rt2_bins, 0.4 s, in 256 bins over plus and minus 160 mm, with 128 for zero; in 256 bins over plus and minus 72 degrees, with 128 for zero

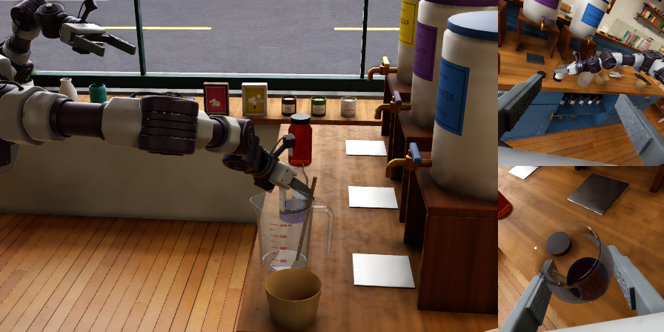R 664 -393 77, 76 6 -64, 7 -100 0, 67. L 444 41 370, 31 -92 -24, -92 -35 18, 104. Camera -244 -1384 719, 56 73 -40, 79 -62 -2

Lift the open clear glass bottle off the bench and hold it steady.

0 112 151 147 128 128 123 113 143 110 78 124 123 120 15
